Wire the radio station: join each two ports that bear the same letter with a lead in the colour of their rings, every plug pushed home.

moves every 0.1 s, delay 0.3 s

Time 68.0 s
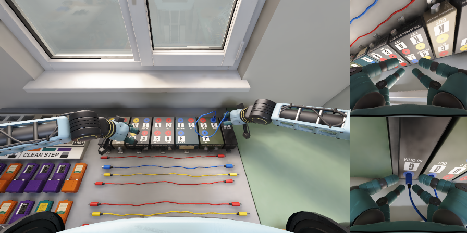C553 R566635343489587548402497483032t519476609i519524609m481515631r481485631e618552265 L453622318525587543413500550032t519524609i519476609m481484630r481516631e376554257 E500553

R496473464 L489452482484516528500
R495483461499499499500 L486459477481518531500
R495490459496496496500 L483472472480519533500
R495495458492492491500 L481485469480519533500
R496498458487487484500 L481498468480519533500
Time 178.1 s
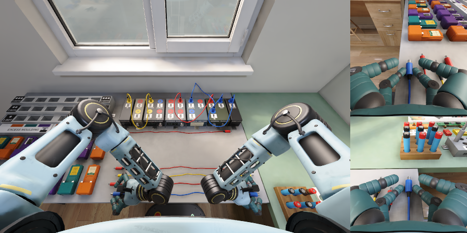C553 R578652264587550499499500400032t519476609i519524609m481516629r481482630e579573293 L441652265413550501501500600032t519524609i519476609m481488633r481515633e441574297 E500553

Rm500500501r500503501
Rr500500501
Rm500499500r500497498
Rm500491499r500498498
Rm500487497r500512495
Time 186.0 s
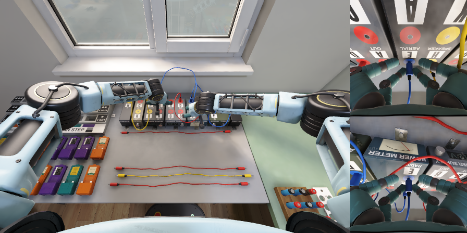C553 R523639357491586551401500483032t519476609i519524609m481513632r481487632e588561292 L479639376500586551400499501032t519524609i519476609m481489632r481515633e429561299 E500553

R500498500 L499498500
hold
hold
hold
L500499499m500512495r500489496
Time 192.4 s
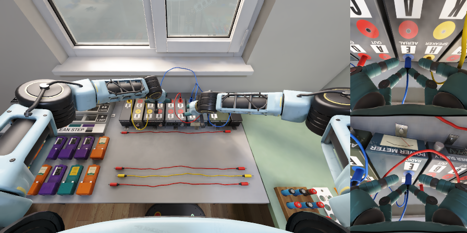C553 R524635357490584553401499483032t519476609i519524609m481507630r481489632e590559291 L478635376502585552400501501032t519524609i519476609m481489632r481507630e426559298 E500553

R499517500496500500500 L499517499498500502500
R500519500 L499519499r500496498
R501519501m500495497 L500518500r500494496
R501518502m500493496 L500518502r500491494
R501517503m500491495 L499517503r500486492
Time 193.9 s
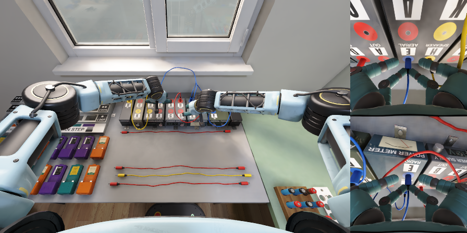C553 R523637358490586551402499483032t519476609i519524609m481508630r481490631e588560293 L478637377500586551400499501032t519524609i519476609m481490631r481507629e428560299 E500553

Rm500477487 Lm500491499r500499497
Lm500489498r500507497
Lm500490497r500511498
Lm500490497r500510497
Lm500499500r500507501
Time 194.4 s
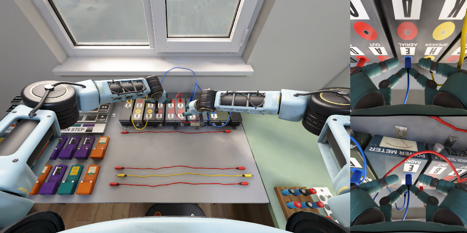C553 R523637358490586550401499483032t519476609i519524609m481508630r481490631e588560292 L478636377500586551400499501032t519524609i519476609m481489631r481508631e428560299 E500553

Lm500504502r500501502
Lm500506503r500498503
Lm500505502
hold
hold
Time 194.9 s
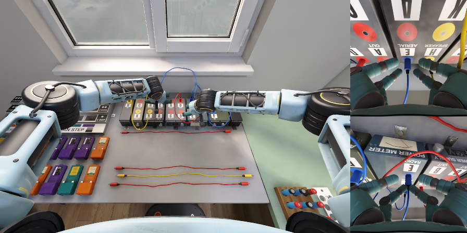C553 R523637357490586550401499483032t519476609i519524609m481508630r481490631e589559292 L478637376500587550400499501032t519524609i519476609m481479629r481518629e428560298 E500553

Rm500511500r500493500
Rm500511498r500489499
Rr500487499
Rm500509498r500486499
Rm500502501r500498500
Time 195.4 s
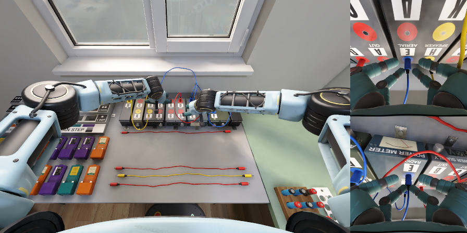C553 R523637357490586550401499483032t519476609i519524609m481510629r481489631e589560292 L478637376500587550400499501032t519524609i519476609m481484631r481516631e428560298 E500553

Rm500498503r500505501
Rr500508501
hold
Rm500498501
hold
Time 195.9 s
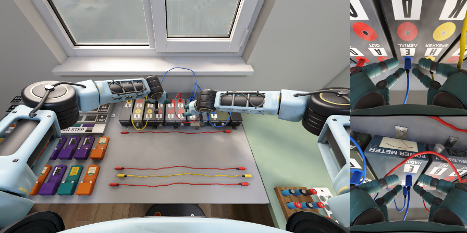C553 R523637357490586550401499483032t519476609i519524609m481518629r481480631e588560292 L478637376499587550400499501032t519524609i519476609m481484631r481516631e428560298 E500553

Rr500501500
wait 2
R500493498 L499492498
R501484497 L499483496e497488501
R504470490 L496468486498501501500
R508460481 L491457474496502502500
R516458467 L484455457490508507500
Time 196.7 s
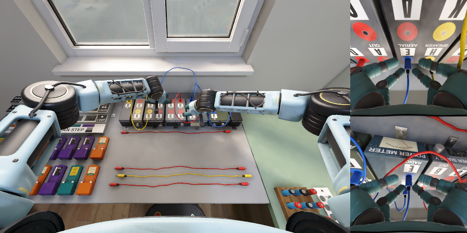C553 R523637357490586549401499483032t519476609i519524609m481515631r481485631e588559292 L478637376499587550400499501032t519524609i519476609m481484631r481516631e427560298 E500553

R522464454500499499500e536479478 L479461444483513512500
R527474446497497496500 L476472435477519517500
R529484442493493491500 L475482432474523519500
R529492443487488485500 L475490433474525519500e485483492
R529497446482482478500 L475496436476525518500e488486493
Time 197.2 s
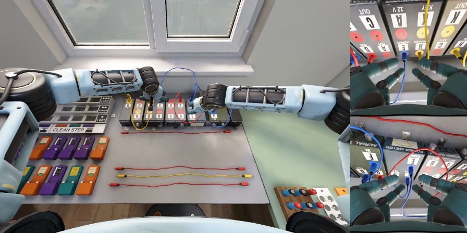C553 R528624349490586550402499483032t519476609i519524609m481515631r481485631e598553287 L474623365497590543400494507032t519524609i519476609m481484631r481515631e418549296 E500553

R528500448478479474500 L475501439478524517500
R527502450476477472500 L476503440480524516500
R527504451476477471500 L477506442481524515500
R526506452476477471500 L478508442482524515500
R526507453476477471500e482492515 L478510443482523516500e497498498
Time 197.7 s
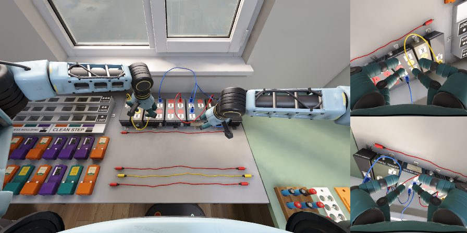C553 R539620327501594535407514465032t519476609i519524609m481515631r481485631e606547280 L464618339483597517412478543032t519524609i519476609m481484631r481515631e410542293 E500553

R525509454475477471500 L479511444483523518500
R524511455475477471500 L480512444482524520500
R523512455476477471500 L481513445482524521500
R523514456476476471500 L481514445481524523500
R522515456476476471500 L481516446481524525500
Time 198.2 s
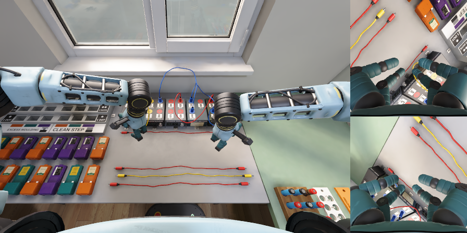C553 R550622308531595509432529432032t519476609i519524609m481515631r481485631e602543283 L455621317466594502436475573032t519524609i519476609m481484631r481515631e407541291 E500553

R522517458476477471500 L482518447480524528500e541517518
R521520458477477472500 L483520448480523529500
R522524458478478473500 L483523447480521529500
R522528458480480475500 L482527448482518528500
R520531463484485481500 L482531453487514521500
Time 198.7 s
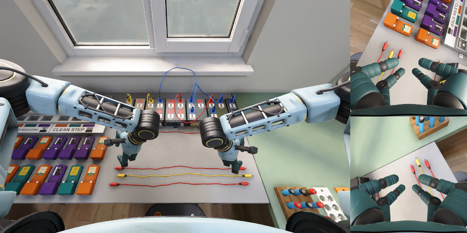C553 R560627291565576497469522407032t519476609i519524609m481515631r481485631e590547291 L446627295438578496472482594032t519524609i519476609m481484631r481515631e415545295 E500553

R517532470490490488500e478532503 L483533462492509514500
R512527480495495494500 L487529474
R507521488 L492523485
R503513494 L496514493499500500500
hold
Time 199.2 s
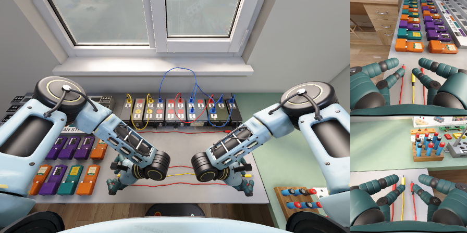C553 R569638276586552499498502400032t519476609i519524609m481515631r481485631e577561296 L439638277414552500499498600032t519524609i519476609m481484631r481515631e432560299 E500553

hold
hold
hold
R502502501 L498503500
R504506503500499500500 L496506501
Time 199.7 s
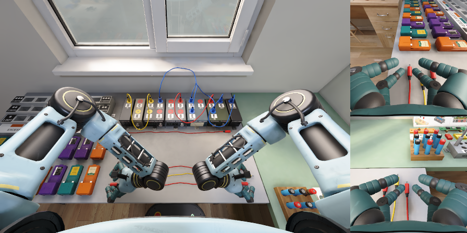C553 R571644273587550500500500400032t519476609i519524609m481515631r481485631e574565296 L437644273413550500500500600032t519524609i519476609m481484631r481515631e434565298 E500553

R505512503 L494512501
R504517503500498500500 L495517501500501500500
R502518501 L496519501
R501517500 L498518500
R501513500 L499513500
R500509499 L500509499
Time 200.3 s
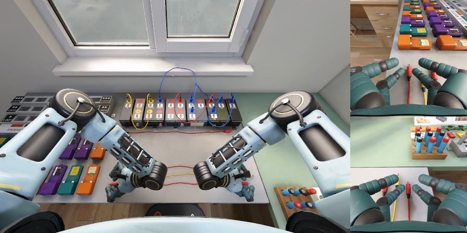C553 R572647274587550501501500400032t519476609i519524609m481515631r481485631e574567296 L435647274413550500500500600032t519524609i519476609m481484631r481515631e434567298 E500553

R500505499
hold
Lr500500501
hold
Lm500501500r500501501
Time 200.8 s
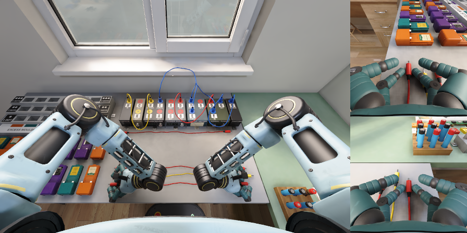C553 R572652274587550501501500400032t519476609i519524609m481515631r481485631e573570295 L435652274413550501501500600032t519524609i519476609m481484631r481515631e435570297 E500553

Rm500500501 Lr500501501
Rr500501499 Lm500516496r500484496
Lm500517495r500481494
Rm500501501 L499501499
Lr499485495
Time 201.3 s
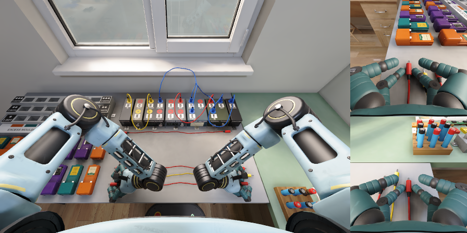C553 R572652274587550502502500400032t519476609i519524609m481515631r481484631e573570295 L435652274413550501501500600032t519524609i519476609m481485631r481515631e435570297 E500553

Rm500502500r500499501 Lm500514495r499486495
Rm500503500 Lr499486495
Rm500503499 L499501499r499486495
Rm500504500 Lr499486495
Lr499486495
hold
Rm500501501r500498501
Rm500499502
Rm500498502r500497501
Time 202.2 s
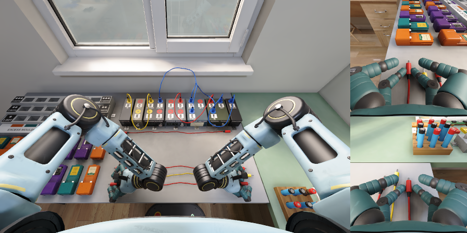C553 R572652274587550501502500400032t519476609i519524609m481516631r481485631e573570295 L435652274413550501501500600032t519524609i519476609m481488632r481512632e435570297 E500553

Rm500497502
R500501500m500492500r500508500
Rm500487496r500514496
Rm500482492
Rr500513494
Rr500519490
Rr500521489
hold
Rr500519490
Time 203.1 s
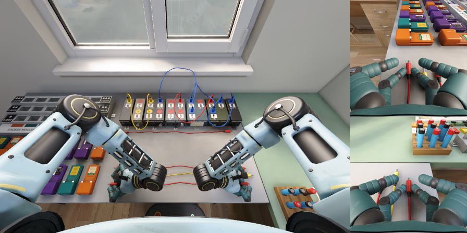C553 R572652274587550501501500400032t519476609i519524609m481512632r481489631e573570296 L435652274413550501501500600032t519524609i519476609m481488632r481512632e435570298 E500553

hold
Rm500483493
Rr500518491
hold
hold
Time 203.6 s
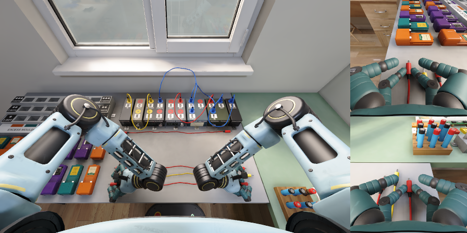C553 R572652274587550501501500400032t519476609i519524609m481513632r481490630e573570295 L435652274413550501501500600032t519524609i519476609m481488632r481512632e435570297 E500553

Rm500503500r500491500
Rm500504500r500487499
Rm500505500r500489498
Rm500506500r500491498
Rm500507501r500501500
Rm500507502r500504501
Rm500506503r500506501
Rm500504504r500504501
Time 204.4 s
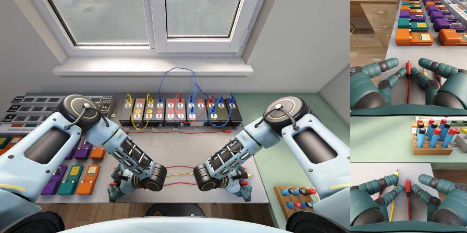C553 R572652274587550501502500400032t519476609i519524609m481514631r481479629e573570295 L435652274413550501501500600032t519524609i519476609m481488632r481512632e435570297 E500553

Rm500501504
hold
Rr500501500
Rm500502501
Rm500502499
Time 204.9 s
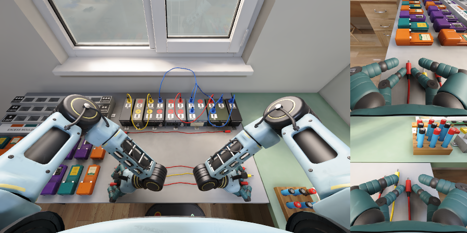C553 R572652274587550501501500400032t519476609i519524609m481515632r481484630e573570295 L435652274413550501501500600032t519524609i519476609m481488632r481512632e435570297 E500553

Rm500502497
R501500500m500505497
R500495499m500505497
R499489499m500503498
R499482499m500499500
R500480499m500497501r500500501
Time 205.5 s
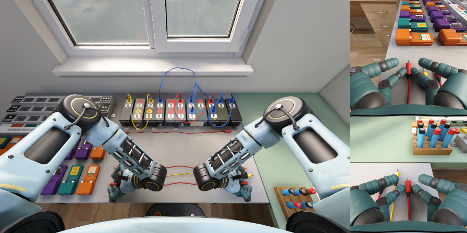C553 R572652274587550501502500400032t519476609i519524609m481516631r481484630e573570295 L435652274413550501501500600032t519524609i519476609m481488632r481512632e434570297 E500553

R500483499
R500488499m500498501
hold
hold
hold
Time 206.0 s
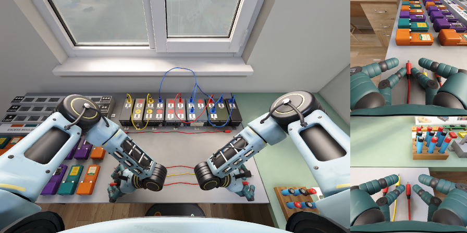C553 R572646274586550502502500400032t519476609i519524609m481516631r481484631e575566296 L435652274413550501501500600032t519524609i519476609m481488632r481512632e435570297 E500553

hold
hold
hold
R499500500
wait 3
R498504500500499500500
R498510501
R499516501500498500500
R499518500
